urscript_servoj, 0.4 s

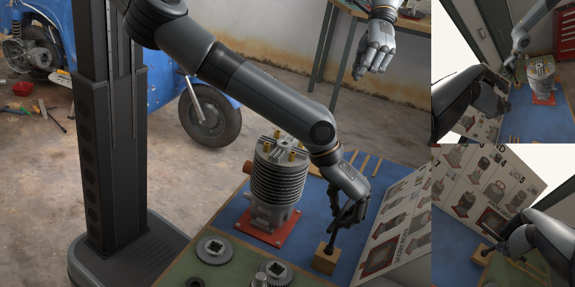R joints 66 21 -82 38 -115 32 -147, 700 -33 158, -1 1 -100, 98 19 0, 2, tips 17 36 123, 24 54 125, 6 54 124, -13 54 121. L joints 51 85 -62 106 125 -39 -30, 552 239 344, -11 -28 -95, -68 72 -13, 8, tips 17 -30 123, 25 -63 125, 6 -44 75, -13 -40 66. Torso joints 855. Base. Camera 910 -750 755, -52 66 -55, 75 66 9
servoj([1.1451, 0.3720, -1.4305, 0.6672, -2.0053, 0.5517, -2.5680]) # right
rq_move(251) # right
set_thumb([0.017, 0.036, 0.123]) # right
set_index([0.024, 0.054, 0.125]) # right
set_middle([0.006, 0.054, 0.124]) # right
set_ring([-0.013, 0.054, 0.121]) # right
servoj([0.8964, 1.4756, -1.0898, 1.8476, 2.1773, -0.6762, -0.5242]) # left
rq_move(235) # left
set_thumb([0.017, -0.030, 0.123]) # left
set_index([0.025, -0.063, 0.125]) # left
set_middle([0.006, -0.044, 0.075]) # left
set_ring([-0.013, -0.040, 0.066]) # left
set_torso([0.855])
set_base([0.000, 0.000, 0.0000])

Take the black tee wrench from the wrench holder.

servoj([1.2117, 0.4753, -1.4400, 0.8388, -2.0201, 0.6367, -2.4847]) # right
rq_move(255) # right
set_thumb([0.021, 0.063, 0.111]) # right
set_index([0.023, 0.038, 0.117]) # right
set_middle([0.006, 0.046, 0.120]) # right
set_ring([-0.013, 0.049, 0.119]) # right
servoj([0.8959, 1.4766, -1.0896, 1.8486, 2.1778, -0.6756, -0.5248]) # left
rq_move(234) # left
set_thumb([0.017, -0.030, 0.124]) # left
set_index([0.025, -0.064, 0.125]) # left
set_base([0.000, 0.000, -0.0001])
